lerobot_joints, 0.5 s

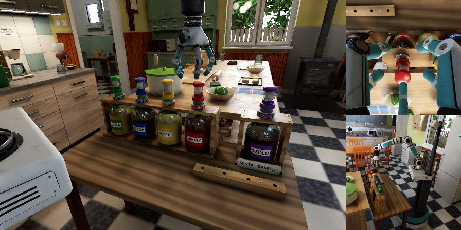R joints -3 27 86 0 67 -53, 646 29 364, 0 0 -100, 56 83 0, 78, tips 0 -46 146, 45 -15 146, 28 38 146, -28 38 147, -44 -15 147. Torso joints 693. Base. Camera 117 -390 491, 65 65 -40, 69 -72 -3
{"j1.pos": -2.7, "j2.pos": 27.1, "j3.pos": 85.6, "j4.pos": 0.2, "j5.pos": 67.0, "j6.pos": -53.4, "grip.pos": 49, "thumb_x.pos": 0.0, "thumb_y.pos": -46.4, "thumb_z.pos": 146.2, "index_x.pos": 45.2, "index_y.pos": -14.6, "index_z.pos": 146.1, "middle_x.pos": 27.8, "middle_y.pos": 38.5, "middle_z.pos": 146.3, "ring_x.pos": -27.9, "ring_y.pos": 38.1, "ring_z.pos": 146.7, "little_x.pos": -44.5, "little_y.pos": -14.6, "little_z.pos": 146.5, "t1.pos": 693.3, "forward.pos": 0.0, "left.pos": 0.0, "turn_left.pos": 0.0}

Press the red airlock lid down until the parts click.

{"j1.pos": 0.3, "j2.pos": 16.1, "j3.pos": 101.3, "j4.pos": 0.2, "j5.pos": 62.6, "j6.pos": -56.4, "grip.pos": 50, "thumb_x.pos": 0.0, "thumb_y.pos": -46.5, "thumb_z.pos": 146.2, "index_x.pos": 45.3, "index_y.pos": -14.8, "index_z.pos": 146.0, "middle_x.pos": 27.9, "middle_y.pos": 38.5, "middle_z.pos": 146.2, "ring_x.pos": -28.0, "ring_y.pos": 38.5, "ring_z.pos": 146.6, "little_x.pos": -44.4, "little_y.pos": -14.8, "little_z.pos": 146.4, "t1.pos": 693.2, "forward.pos": 0.0, "left.pos": 0.0, "turn_left.pos": 0.0}
